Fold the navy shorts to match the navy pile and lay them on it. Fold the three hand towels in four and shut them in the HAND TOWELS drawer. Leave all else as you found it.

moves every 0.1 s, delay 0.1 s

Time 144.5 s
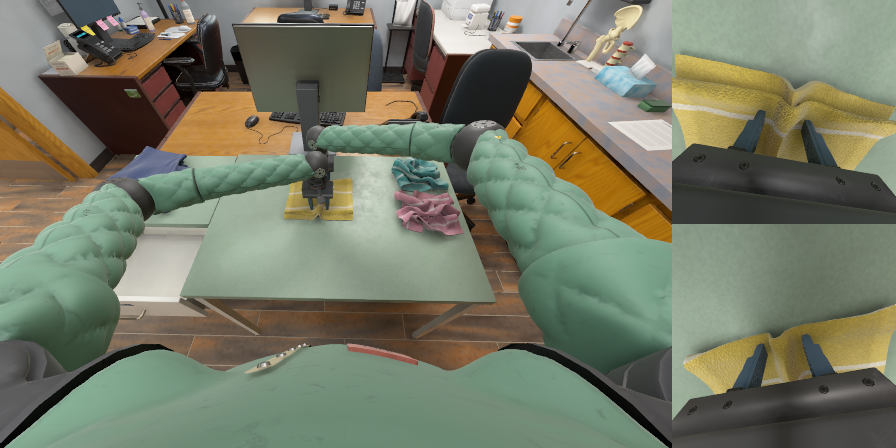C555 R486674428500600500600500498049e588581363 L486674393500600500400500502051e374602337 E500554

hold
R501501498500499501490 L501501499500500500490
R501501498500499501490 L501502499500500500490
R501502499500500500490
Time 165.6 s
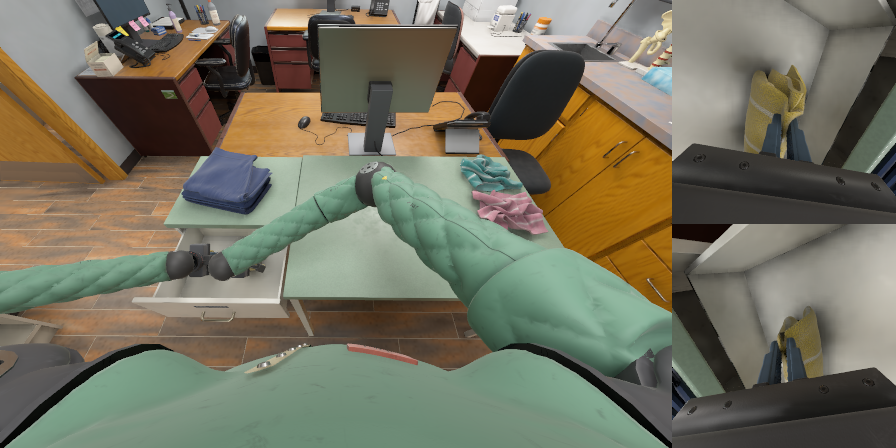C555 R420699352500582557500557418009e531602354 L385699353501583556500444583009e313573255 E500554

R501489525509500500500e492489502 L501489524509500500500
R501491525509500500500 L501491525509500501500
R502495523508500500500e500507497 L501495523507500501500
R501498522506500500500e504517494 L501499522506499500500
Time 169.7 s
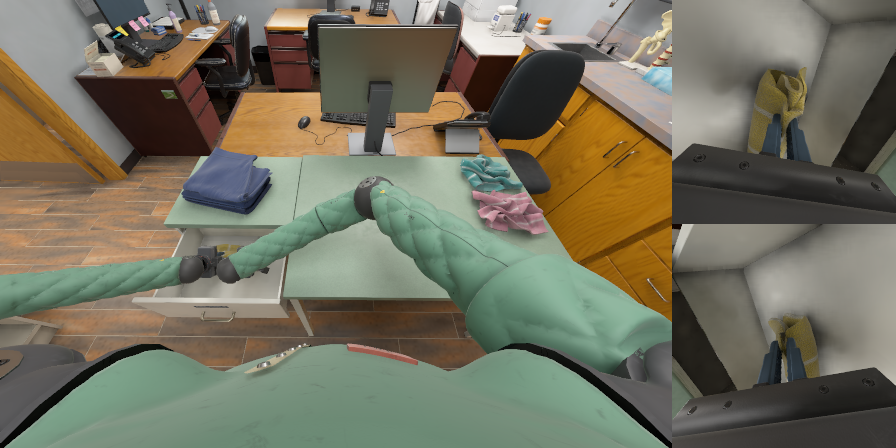C555 R420710356500579561500561421009e531611349 L385710357500579562500438579009e316582260 E500554

R501507482493500500500 L500508482493500500500
R501507482493501500500 L500508481493500500500
R501507481493501500500e498508494 L500507482493500500500
R501507481493500500500e497507495 L500507482493500501500
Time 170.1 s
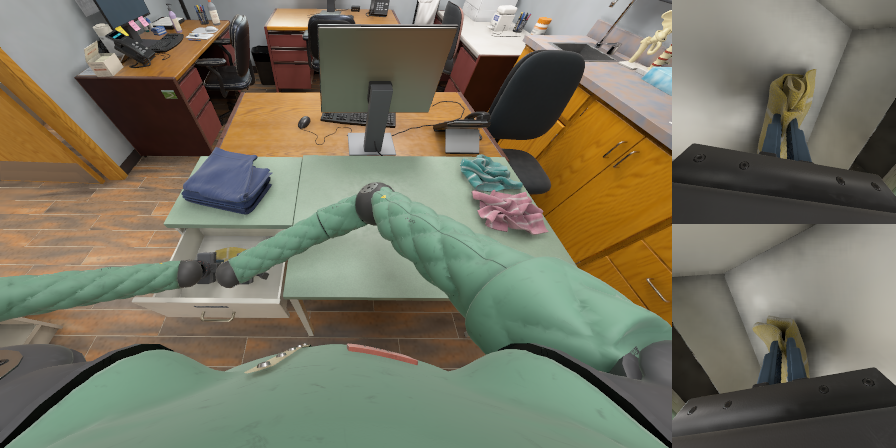C555 R420713349500584554500554416009e532615348 L385713349500584554500446584009e315581259 E500554

R501506484494500500500 L500506483494500501500
R501505486494500500500 L501505484495500500500
R501503489495500500500 L501503488496500500500
R501502491 L501502492497499500500
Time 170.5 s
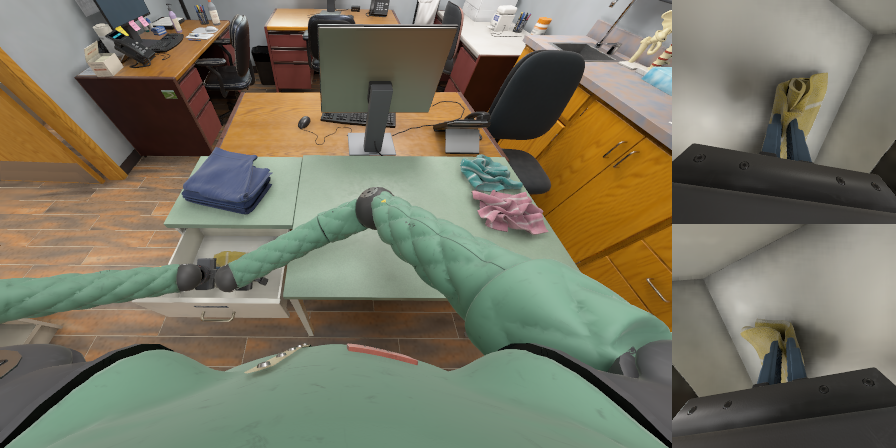C555 R420716343500588547499547412009e533618346 L385717343500588547501453588009e315580259 E500554

R501501495498500500500
R501499498 L500499498499500501500
hold
hold
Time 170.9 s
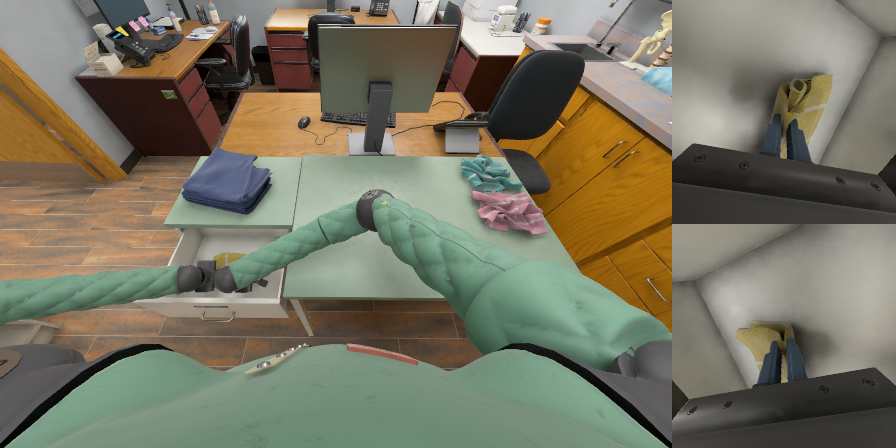C555 R420717341500590544500544410009e533619346 L385718341500589545500455589009e315580259 E500554

L501498499
L501498499499500500500
R501499497499500500500 L501499497498500500500
R501500495498500500500 L500499495497500500500
R501500494496500500500 L500500494496500500500
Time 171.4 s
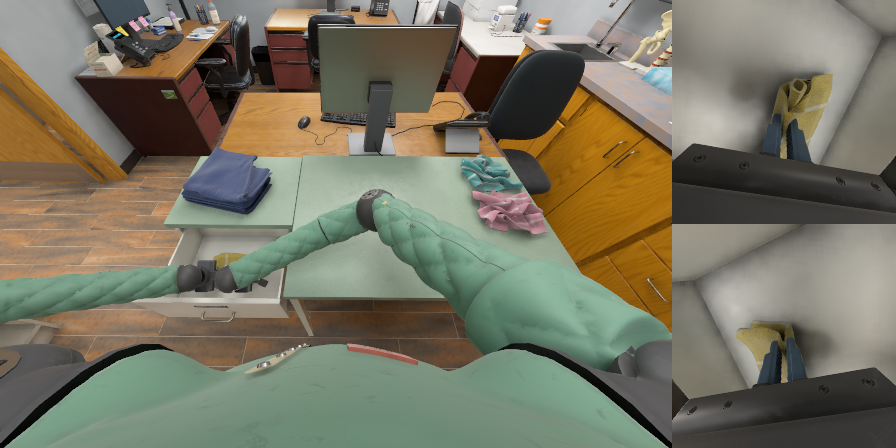C555 R420717340500590544500544410009e533619346 L385718341500590544500456590009e315580259 E500554

R501500493495500500500 L501500493496500500500
R501501493495500500500 L501500492495500500500
R501501493496500500500 L501500492495500500500
R501500493495500500500 L501500492495500500500
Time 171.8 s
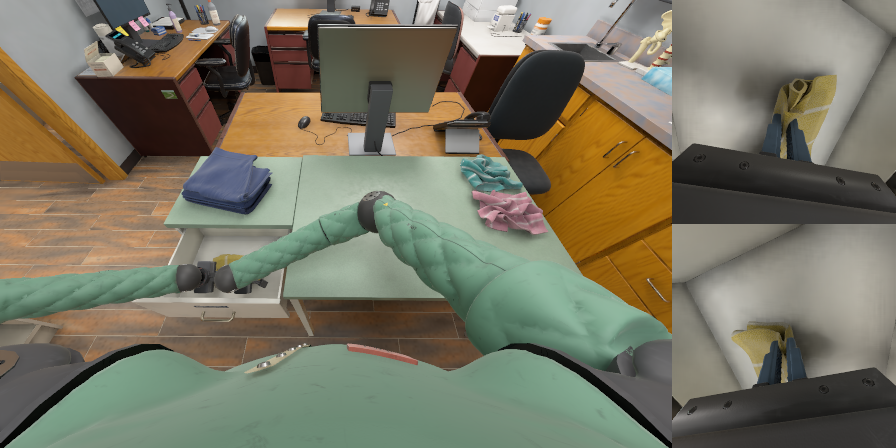C555 R420718338500592539500539408009e534620345 L385718338500592539500461592009e315580259 E500554

R501500492495500500500 L500501492495500500500
R501501492495500500500 L500500492495500500500
R501501492495500500500 L501500492495500500500
R501501492495500500500 L501500492495500500500
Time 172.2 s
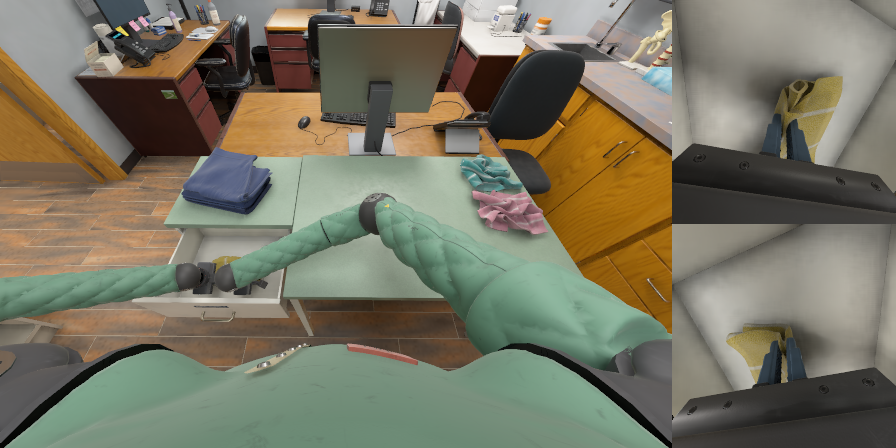C555 R420719335500594533500533406009e535622344 L385719335500594533500467594009e315579260 E500554

R501500493496500500500e497501498 L501500493496500500500
R501500495497500500500 L500500494496500500500
R500499497
hold
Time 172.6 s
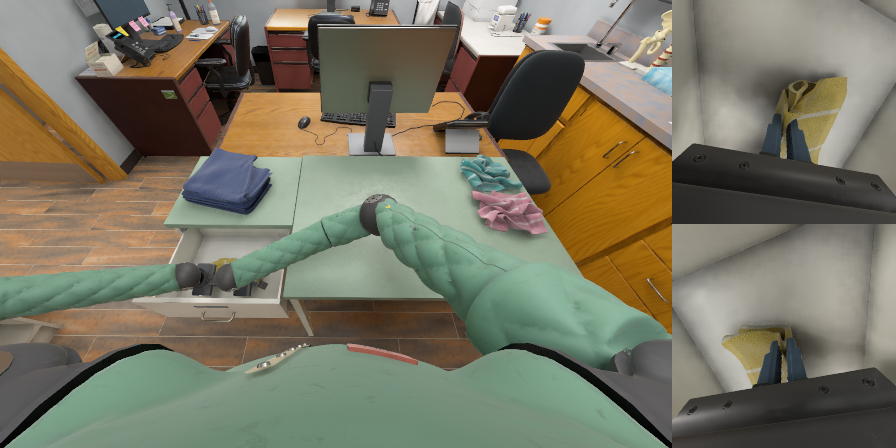C555 R420720333500596528500528404009e535622344 L385720333501596528500472596009e315579260 E500554

hold
hold
R501498499499500500535 L501499499499500501535
hold
hold
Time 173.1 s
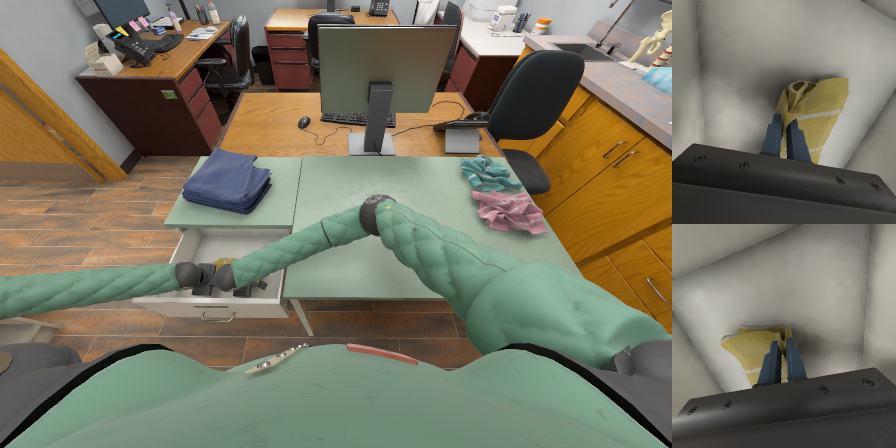C555 R420720333500596528500528404009e535622344 L385720333500596527500473596017e315579261 E500554

hold
hold
hold
R501499499500500500540 L501498499500500500540
